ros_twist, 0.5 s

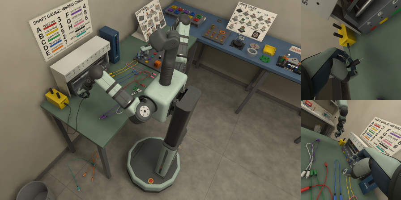R 393 -301 1101, 4 42 -91, 67 66 33, 14, tips 13 21 105, 13 58 105, 6 36 62, -8 34 55. L 546 173 982, -23 6 -97, -86 -48 17, 3, tips 14 -28 90, 16 -49 92, 5 -38 53, -8 -36 47. Base. Camera -221 718 2106, 27 -56 -79, -85 -53 8

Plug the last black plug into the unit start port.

right_twist: {linear: {x: 0.000, y: 0.000, z: 0.000}, angular: {x: 0.00, y: 0.00, z: 0.00}}
right_gripper: {position: 0.014}
right_thumb: {thumb_x: 0.000, thumb_y: 0.000, thumb_z: 0.000}
right_index: {index_x: 0.000, index_y: 0.000, index_z: 0.000}
right_middle: {middle_x: 0.000, middle_y: 0.000, middle_z: 0.000}
right_ring: {ring_x: 0.000, ring_y: 0.000, ring_z: 0.000}
left_twist: {linear: {x: 0.046, y: -0.024, z: 0.102}, angular: {x: -0.34, y: 0.03, z: 0.64}}
left_gripper: {position: 0.000}
left_thumb: {thumb_x: 0.000, thumb_y: 0.000, thumb_z: 0.000}
left_index: {index_x: 0.000, index_y: 0.000, index_z: 0.000}
left_middle: {middle_x: 0.000, middle_y: 0.000, middle_z: 0.000}
left_ring: {ring_x: 0.000, ring_y: 0.000, ring_z: 0.000}
cmd_vel: {linear: {x: 0.000, y: 0.000}, angular: {z: 0.000}}
